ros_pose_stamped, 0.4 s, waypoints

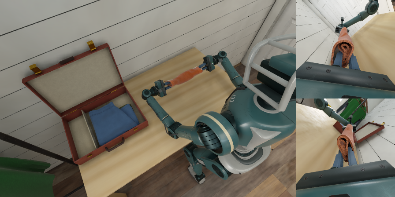R 509 -131 138, 1 99 -11, 51 9 86, 14. L 509 102 138, -1 -100 -10, -57 8 -81, 17. Base. Camera -37 514 1006, 51 -20 -84, -49 -87 -9
right_pose: {position: {x: 0.5092, y: -0.1306, z: 0.1383}, orientation: {x: -0.199, y: -0.719, z: -0.644, w: 0.172}}
right_gripper: {position: 0.0142}
left_pose: {position: {x: 0.5090, y: 0.1021, z: 0.1377}, orientation: {x: 0.221, y: -0.707, z: 0.640, w: 0.205}}
left_gripper: {position: 0.0174}
base: {forward: 0.0000, left: 0.0000, turn_left: 0.000}

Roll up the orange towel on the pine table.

right_pose: {position: {x: 0.5054, y: -0.1310, z: 0.1274}, orientation: {x: -0.291, y: -0.712, z: -0.595, w: 0.236}}
right_gripper: {position: 0.0097}
left_pose: {position: {x: 0.5044, y: 0.1029, z: 0.1273}, orientation: {x: 0.311, y: -0.700, z: 0.586, w: 0.266}}
left_gripper: {position: 0.0152}
base: {forward: -0.0001, left: 0.0002, turn_left: 0.000}
